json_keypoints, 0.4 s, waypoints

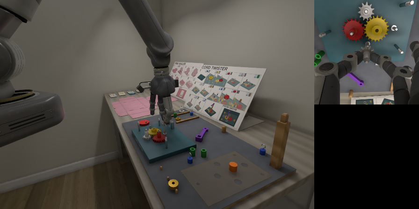R 465 -234 110, 1 -1 -100, 66 75 0, 11, tips 0 -18 176, 30 96 176, 0 16 178, -30 95 176. Base. Camera -63 -547 374, 79 52 -32, 53 -85 -8
{"arm": {"points": [463.7, -232.8, 230.1, 454.4, -245.3, 110.1, 475.0, -221.9, 110.2], "thumb": [0.0, -18.4, 175.5], "index": [30.3, 95.7, 176.2], "middle": [0.0, 16.1, 177.8], "ring": [-30.3, 95.4, 175.9]}, "base": [0.0, 0.0, 0.000]}

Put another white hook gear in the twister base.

{"arm": {"points": [462.8, -227.0, 215.4, 457.1, -234.6, 95.4, 470.2, -219.5, 95.5], "thumb": [0.0, -13.0, 173.8], "index": [30.3, 95.4, 176.4], "middle": [0.0, 7.3, 174.8], "ring": [-30.3, 95.6, 175.9]}, "base": [0.0, 0.0, -0.001]}
